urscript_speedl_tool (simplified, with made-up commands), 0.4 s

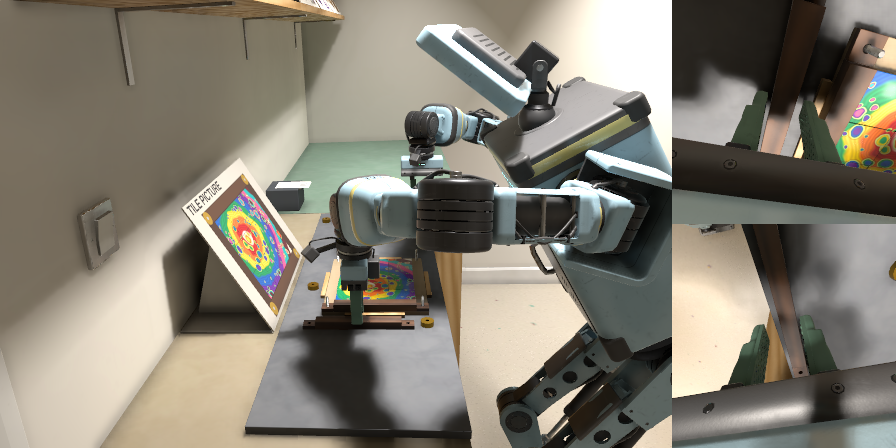R 215 450 1456, 0 100 0, -99 0 12, 32. L 16 512 945, 0 100 0, 9 0 100, 33. Base. Camera 558, -2 33 94, 100 5 0

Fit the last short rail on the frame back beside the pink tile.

right: speedl(in_tool([0.000, 0.000, 0.000, 0.00, 0.00, 0.00]), a=5)
right: rq_move(181)
left: speedl(in_tool([0.000, 0.000, 0.019, 0.00, 0.00, 0.00]), a=5)
left: rq_move(179)
set_base([0.000, 0.000, 0.000])
